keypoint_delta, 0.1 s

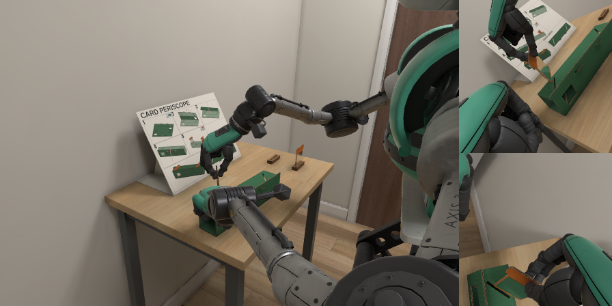R -29 360 740, -1 98 18, -100 1 -9, 0, tips 15 39 124, 23 53 126, 6 53 125, -9 40 59, -20 37 55. L -19 413 590, -4 95 32, 32 31 -89, 0, tips 22 -46 81, 17 -49 125, 6 -43 74, -10 -40 66, -20 -32 66. Base. Camera 530, 0 38 93, 100 -1 0

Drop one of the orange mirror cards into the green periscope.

R505507501492501499492500499t502516494i499492496m499492496r500500499l500501500 L500500500t500500500i501500500m500500501r500500500l500500500 B500500500
